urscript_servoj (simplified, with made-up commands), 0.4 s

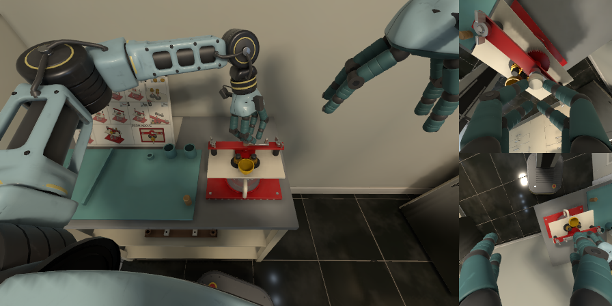R joints 152 29 -120 94 -38 95 142, 403 -119 420, 0 0 -100, 0 100 0, 112, tips 19 -66 131, 19 66 131, -19 66 131, -19 -66 131. L joints 102 32 -97 88 -66 83 26, 485 73 218, -12 -24 -96, 88 -47 0, 19, tips 19 18 131, 19 -17 131, -19 -11 129, -19 10 128. Torso joints 731. Base. Camera 126 23 585, 60 19 -78, 30 -95 0
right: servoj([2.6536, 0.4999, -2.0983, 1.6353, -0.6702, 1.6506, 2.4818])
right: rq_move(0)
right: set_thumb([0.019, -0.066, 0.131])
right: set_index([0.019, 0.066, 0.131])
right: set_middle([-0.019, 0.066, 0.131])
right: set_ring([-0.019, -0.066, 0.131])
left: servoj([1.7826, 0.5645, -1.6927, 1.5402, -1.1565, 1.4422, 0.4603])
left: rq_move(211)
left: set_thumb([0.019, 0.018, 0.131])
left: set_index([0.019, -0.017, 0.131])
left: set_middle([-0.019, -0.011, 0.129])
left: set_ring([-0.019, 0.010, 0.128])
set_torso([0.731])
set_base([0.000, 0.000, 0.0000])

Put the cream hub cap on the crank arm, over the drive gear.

left: servoj([1.7805, 0.5549, -1.7062, 1.5554, -1.1799, 1.4308, 0.4803])
left: rq_move(245)
left: set_thumb([0.019, 0.014, 0.129])
left: set_index([0.019, -0.010, 0.128])
set_base([0.000, 0.000, 0.0001])
